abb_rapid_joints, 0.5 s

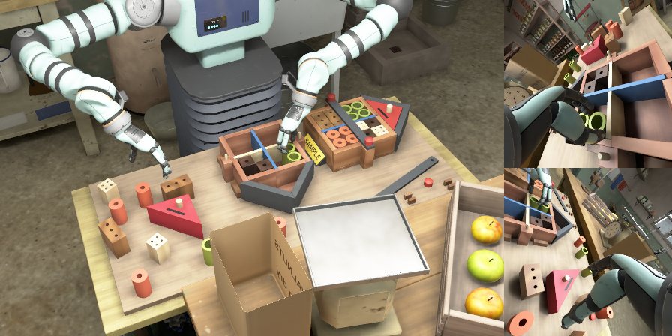R joints 41 89 -31 106 118 -63 2, 484 -349 201, 0 0 -100, 77 64 0, 81, tips 13 -10 103, 18 89 104, 3 90 105. L joints 85 51 -88 114 69 -48 59, 450 22 102, -3 -4 -100, -63 78 -1, 39, tips 13 -13 105, 20 -65 105, 5 -65 105. Torso joints 249. Base. Camera 1480 -457 1107, -68 25 -69, 38 93 -4
T_ROB_R: MoveAbsJ [40.5,89.2,-31.0,106.0,118.1,-63.5,2.3], vmax, fine, tool0;
T_ROB_R: g_MoveTo 80.6;
T_ROB_R: Set_thumb [12.6,-10.3,103.3];
T_ROB_R: Set_index [17.8,89.0,104.3];
T_ROB_R: Set_middle [3.4,89.6,105.3];
T_ROB_L: MoveAbsJ [84.6,50.7,-87.9,113.8,68.6,-48.2,58.8], vmax, fine, tool0;
T_ROB_L: g_MoveTo 39.0;
T_ROB_L: Set_thumb [12.6,-13.1,104.5];
T_ROB_L: Set_index [20.3,-64.7,105.5];
T_ROB_L: Set_middle [5.2,-64.7,105.2];
Set_torso [248.8];
Set_base [0.0,0.0,0.0];

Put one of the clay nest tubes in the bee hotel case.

T_ROB_R: MoveAbsJ [40.2,91.2,-30.1,107.0,119.9,-63.6,2.3], vmax, fine, tool0;
T_ROB_R: g_MoveTo 79.0;
T_ROB_R: Set_thumb [12.7,-5.3,104.3];
T_ROB_R: Set_index [19.8,80.9,105.3];
T_ROB_R: Set_middle [5.5,84.1,105.3];
T_ROB_L: MoveAbsJ [86.2,51.6,-87.6,114.8,70.6,-48.8,58.6], vmax, fine, tool0;
T_ROB_L: g_MoveTo 39.1;
T_ROB_L: Set_thumb [12.4,-12.5,104.5];
T_ROB_L: Set_index [20.3,-64.4,105.5];
T_ROB_L: Set_middle [5.2,-65.3,105.2];
Set_base [0.1,-0.1,0.0];
